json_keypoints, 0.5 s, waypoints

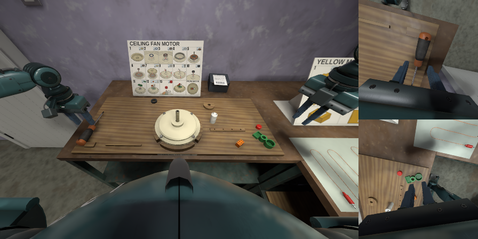R 370 -399 179, 0 0 -100, -91 -40 0, 20. L 439 401 81, 0 1 -100, 2 100 1, 48. Base. Head 0 48. Camera 108 0 463, 67 0 -74, 0 -100 0
{"right": {"points": [369.7, -399.2, 298.6, 388.2, -391.1, 178.7, 352.0, -407.1, 178.6]}, "left": {"points": [438.9, 399.5, 200.9, 440.2, 434.7, 81.2, 438.7, 366.6, 80.6]}, "base": [0.0, 0.0, 0.000], "head": [-0.001, 0.839]}

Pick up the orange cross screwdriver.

{"right": {"points": [369.6, -399.2, 298.7, 388.2, -391.1, 178.8, 352.0, -407.1, 178.6]}, "left": {"points": [440.4, 405.6, 151.8, 441.2, 440.2, 31.9, 440.0, 372.0, 31.6]}, "head": [-0.002, 0.837]}
